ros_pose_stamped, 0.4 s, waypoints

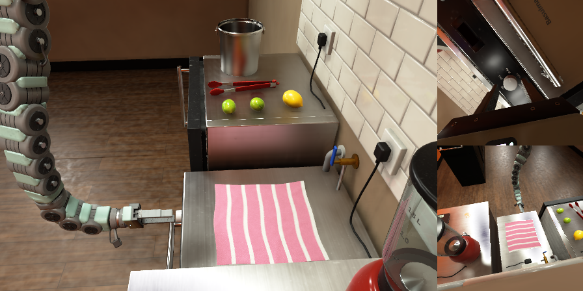R 387 -156 648, 98 -17 0, 7 43 -90, 58. Base. Camera 388 -908 1517, 17 77 -61, 97 -22 -1
pose: {position: {x: 0.3867, y: -0.1558, z: 0.6484}, orientation: {x: -0.323, y: 0.631, z: -0.427, w: 0.562}}
gripper: {position: 0.0577}
base: {forward: 0.0000, left: 0.0000, turn_left: 0.000}

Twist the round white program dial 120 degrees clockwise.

pose: {position: {x: 0.3181, y: -0.1432, z: 0.6580}, orientation: {x: -0.327, y: 0.627, z: -0.428, w: 0.563}}
